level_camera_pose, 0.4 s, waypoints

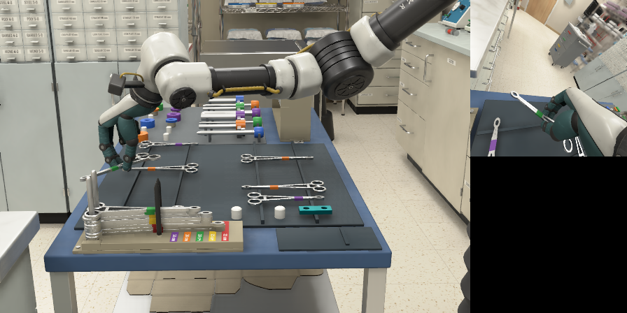R -212 346 1045, 1 100 0, -84 1 54, 7, tips 15 37 124, 23 58 125, 6 59 125, -10 42 57, -22 42 51. Base. Camera 426, 0 31 95, 100 1 0
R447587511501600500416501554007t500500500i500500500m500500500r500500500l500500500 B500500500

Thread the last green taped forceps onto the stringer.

R444582505501600500401501490000t502515495i500493498m500493497r500501499l501499501
